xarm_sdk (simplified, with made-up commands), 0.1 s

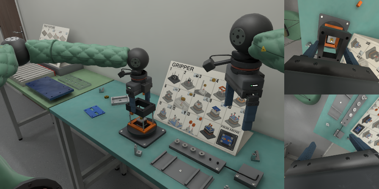R 571 -353 1153, 0 1 -100, 87 50 0, 110. L 735 39 996, 0 0 -100, 97 -25 0, 77. Camera 6 -388 1487, 77 44 -46, 47 -88 -5
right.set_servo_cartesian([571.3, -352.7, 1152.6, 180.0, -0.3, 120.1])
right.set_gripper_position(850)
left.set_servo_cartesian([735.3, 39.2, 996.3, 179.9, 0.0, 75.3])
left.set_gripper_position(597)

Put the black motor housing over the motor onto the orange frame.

right.set_servo_cartesian([571.2, -352.6, 1152.6, 180.0, -0.3, 120.1])
left.set_servo_cartesian([735.3, 38.3, 991.3, 180.0, -0.1, 74.8])
left.set_gripper_position(521)
